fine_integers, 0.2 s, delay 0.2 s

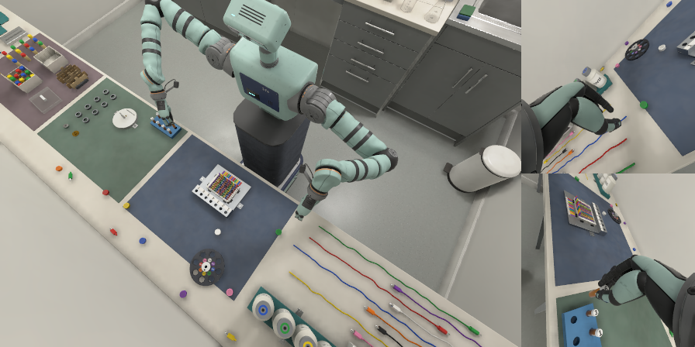R 375 -309 124, -2 -1 -100, 75 66 -2, 7, tips 13 29 105, 20 46 105, 6 50 106. L 402 398 191, 0 0 -100, -100 -9 0, 7, tips 13 -25 104, 13 -53 106, 6 -37 62. Base. Camera 629 411 1012, -30 -24 -92, -59 81 -2
37463,-30852,12375,-12933,-28496,207,667,1270,2854,10480,1963,4585,10548,569,4977,10571,40190,39840,19116,23129,-21231,64,730,1263,-2518,10428,1266,-5342,10551,565,-3674,6247,0,0,0

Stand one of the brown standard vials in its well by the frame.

42185,-23011,12709,-15609,-27081,80,0,1265,3370,10286,1994,4429,10539,469,4577,10371,40256,39721,19137,23126,-21235,55,743,1260,-2524,10430,1243,-5329,10548,562,-3677,6260,2,10,0
